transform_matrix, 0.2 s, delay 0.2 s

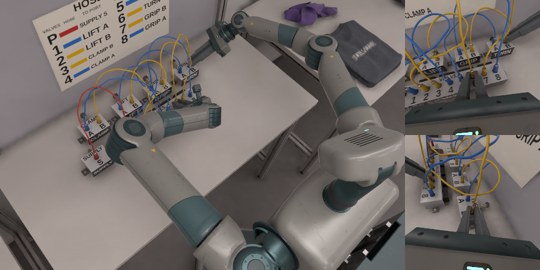R 814 -259 914, 29 70 -66, 93 -38 1, 13. L 687 -73 911, 75 -10 -66, -13 -99 0, 13. Base. Camera 91 460 2038, 33 -39 -86, -66 -74 9
right matrix: 0.242 0.927 0.287 0.814 0.610 -0.376 0.697 -0.259 0.754 0.007 -0.657 0.914; gripper: 0.013
left matrix: 0.649 -0.135 0.749 0.687 -0.090 -0.991 -0.101 -0.073 0.755 -0.002 -0.655 0.911; gripper: 0.013
base: 0.000 0.000 0.000

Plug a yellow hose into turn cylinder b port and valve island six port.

right matrix: 0.249 0.928 0.279 0.814 0.618 -0.374 0.692 -0.258 0.746 0.000 -0.666 0.890; gripper: 0.000
left matrix: 0.661 -0.136 0.738 0.687 -0.088 -0.991 -0.103 -0.072 0.745 0.003 -0.667 0.888; gripper: 0.000
